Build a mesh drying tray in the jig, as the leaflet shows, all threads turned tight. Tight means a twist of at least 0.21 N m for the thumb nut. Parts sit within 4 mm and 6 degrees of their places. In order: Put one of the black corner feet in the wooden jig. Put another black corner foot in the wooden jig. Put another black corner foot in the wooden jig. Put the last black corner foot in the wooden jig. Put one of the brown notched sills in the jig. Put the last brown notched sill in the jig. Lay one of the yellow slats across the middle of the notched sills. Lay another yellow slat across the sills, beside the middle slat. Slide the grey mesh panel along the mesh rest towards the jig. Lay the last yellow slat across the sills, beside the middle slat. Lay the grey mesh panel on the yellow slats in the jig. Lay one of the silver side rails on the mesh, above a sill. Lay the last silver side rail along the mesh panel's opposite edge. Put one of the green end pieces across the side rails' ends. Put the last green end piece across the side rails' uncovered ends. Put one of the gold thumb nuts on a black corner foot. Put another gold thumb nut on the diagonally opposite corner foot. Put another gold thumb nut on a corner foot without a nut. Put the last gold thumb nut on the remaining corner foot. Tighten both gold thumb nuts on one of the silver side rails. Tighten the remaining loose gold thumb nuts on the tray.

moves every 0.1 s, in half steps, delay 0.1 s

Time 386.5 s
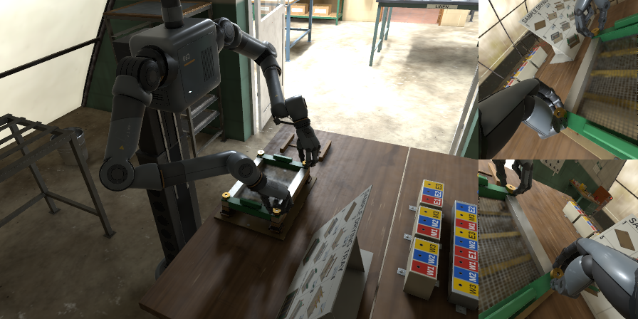C535 R514694463500600500600500508018t515530623i525564624m506565624r486543557e403637441 L549693527500600500457500590018t519469623i525434624m506436623r486457556e515620631

Rt506516495i499493498m500492497 Lt498486496i500508498m500506498
R500498496t499500500i500499500m500499500 L499498498t501500500i500501500m500501500
Rt499499500i500501500m500501500 L499496498t501501500i500499500m500499500
R498498496t500499500i500501500m500502500 Lt500501500i500498500m500498500
R496496497t500499500i500502500m500503500 L497496499500502500500t499501500i500498500m500498500
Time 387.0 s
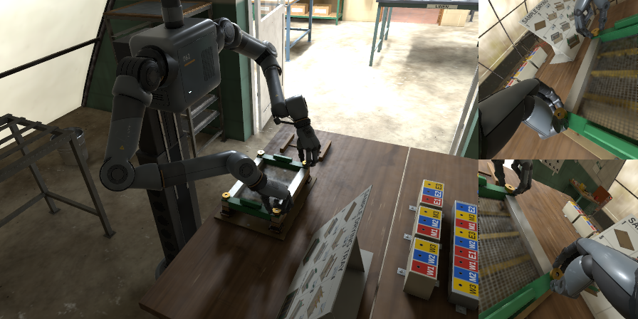C535 R515694462500600500600500507023t514527623i525566625m506566624r486543557e403637441 L549693526500600500458500591022t519472623i525433625m506435624r486457556e515620631

R497494499500502500500t500498500i500502500m500503500 L497494499t499501500i500497500m500497500
R499492498t501492500i501507500m500508500r500499504 L500490500t499508500i501494500m500492500r500501504
R499486498t502493500i501508499m500505500r500499505 L501484502t499509500i500496500m500491500r500503506
R496472493r500499505 L500472513t499506500i500497500m500495500r500502507
R490460480i500501500r500499505 L499458530r500501506
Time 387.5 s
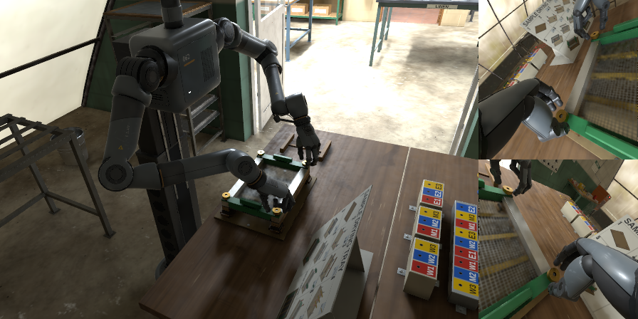C535 R514691462500600500600500506037t516520623i526574624m506574624r487542561e403636441 L548690526500600500459500591037t518480623i526427625m506425624r487459561e516619632

R481452461t501494500i500505500m500506500r500499505 L499450552t499506500i501493500m500495500r500500504
R472450443r500499504 L498450572r500500503
R468452435t500495500i500504500m500505500 L498454581e483394555
R468458435 L498460581498500501500
R474466443 L499468572
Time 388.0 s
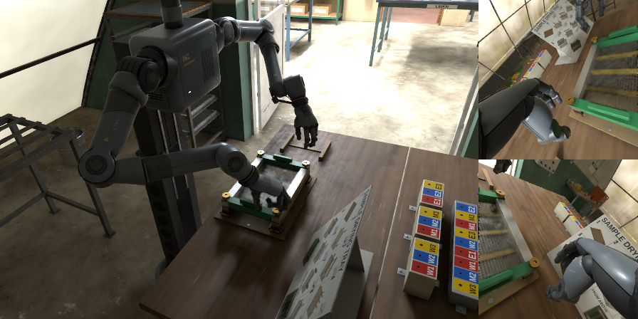C535 R508679448500600500600500506049t517514623i527580624m506579624r487540566e396626433 L548677544501600500459500591049t517486623i527420625m506420624r487460566e513600644

R480474454 L500474558
R487482469 L500482540
R493490481 L500490522
R497494490 L501496511
L500500504
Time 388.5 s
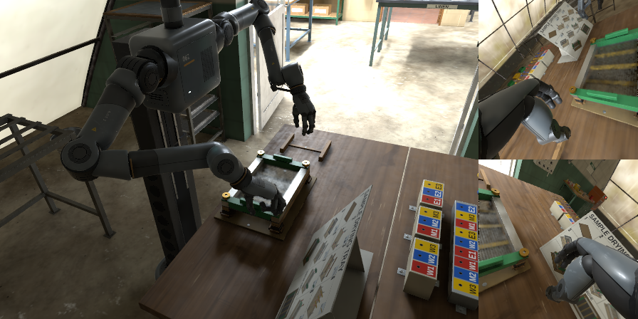C535 R504673439500600500600500506049t517514623i527580624m506580624r487540566e391615429 L548672556500600499459501591049t517486623i527420625m506420624r487460567e508579649

hold
hold
hold
hold
hold
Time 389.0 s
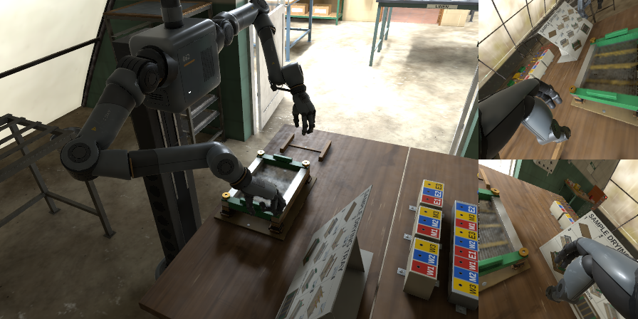C535 R504673439500600500600500506049t517514623i527580624m506580624r487540566e391615429 L548672556500600499459501591049t517486623i527420625m506420624r487460567e508579649

hold
hold
hold
hold
hold
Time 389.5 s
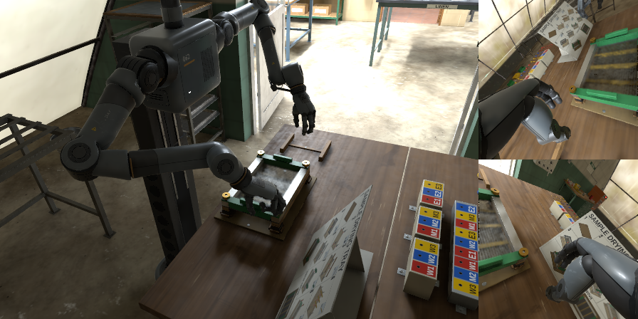C535 R504673439499600500600500506049t517514623i527580624m506580624r487540566e391615429 L548672556500600499459501591049t517486623i527420625m506420624r487460567e508579649

done
